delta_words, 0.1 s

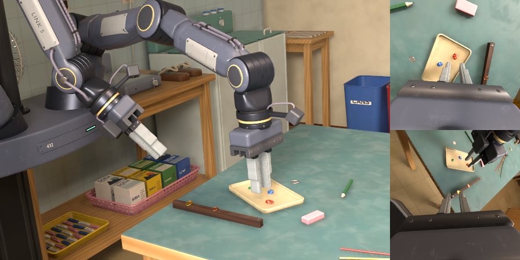R -105 360 1076, 67 74 -11, 38 -46 -80, 20. L 94 434 1040, 3 100 -3, -68 0 -74, 21. Camera 1254, -2 29 96, 100 8 0

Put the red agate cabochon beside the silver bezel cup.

R right 15 down 23 away 2 tipaway 11 cw 12 tipright 9 L right 4 down 6 near 2 tipaway 0
